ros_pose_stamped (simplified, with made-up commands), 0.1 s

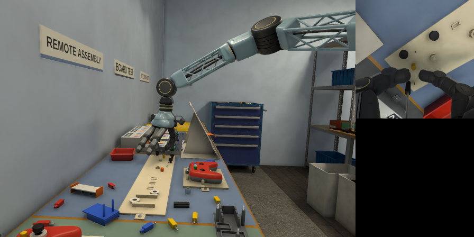R 565 -652 843, 3 4 -100, 81 59 5, 14, tips 0 -20 157, 30 124 157, 0 17 160, -30 125 157. Camera 775 347 1103, -26 -96 -11, -97 26 3
pose: {position: {x: 0.5651, y: -0.6521, z: 0.8427}, orientation: {x: 0.452, y: 0.892, z: 0.024, w: 0.007}}
gripper: {position: 0.0137}
thumb: {thumb_x: 0.0000, thumb_y: -0.0198, thumb_z: 0.1573}
index: {index_x: 0.0303, index_y: 0.1242, index_z: 0.1570}
middle: {middle_x: 0.0000, middle_y: 0.0173, middle_z: 0.1603}
ring: {ring_x: -0.0303, ring_y: 0.1246, ring_z: 0.1570}

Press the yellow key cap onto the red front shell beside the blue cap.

pose: {position: {x: 0.5651, y: -0.6524, z: 0.8424}, orientation: {x: 0.453, y: 0.891, z: 0.022, w: 0.008}}
gripper: {position: 0.0136}
thumb: {thumb_x: 0.0000, thumb_y: -0.0203, thumb_z: 0.1573}
index: {index_x: 0.0303, index_y: 0.1236, index_z: 0.1575}
middle: {middle_x: 0.0000, middle_y: 0.0174, middle_z: 0.1604}
ring: {ring_x: -0.0303, ring_y: 0.1245, ring_z: 0.1571}
